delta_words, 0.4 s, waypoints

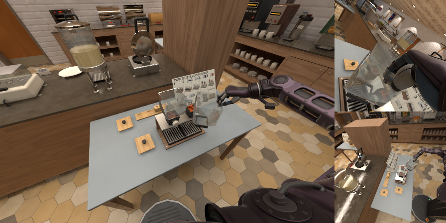R 243 344 381, -41 91 11, -86 -42 29, 0, tips 12 33 103, 19 42 105, 6 43 104, -9 36 47, -18 35 43. Base. Head -14 46. Camera 713, 0 72 70, 100 0 0

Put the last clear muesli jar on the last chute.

R right 8 up 11 away 37 cw 18t508535477i494478487m497480486r500500500l500500500 B500500500 E501500
